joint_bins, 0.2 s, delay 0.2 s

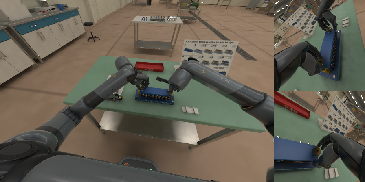R joints 52 60 -47 114 -139 94 -99, 542 -156 93, 3 -1 -100, 90 -44 3, 50, tips 17 13 123, 27 80 125, 6 80 125, -16 80 121. L joints 34 33 -32 115 49 -80 5, 551 37 97, 0 -1 -100, -62 78 -1, 21, tips 17 -25 123, 25 -64 124, 6 -62 123, -14 -60 121. Torso joints 641. Base. Camera 127 12 543, 65 9 -75, 14 -99 0

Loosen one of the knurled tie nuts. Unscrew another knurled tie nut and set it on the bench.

131 124 128 127 128 132 129 132 128 128 128 128 128 128 128 128 128 128 128 128 128 128 128 128 128 128 128 16 128 128 128 128 128 128 128 128 128 128 128 128 128 128 128 128
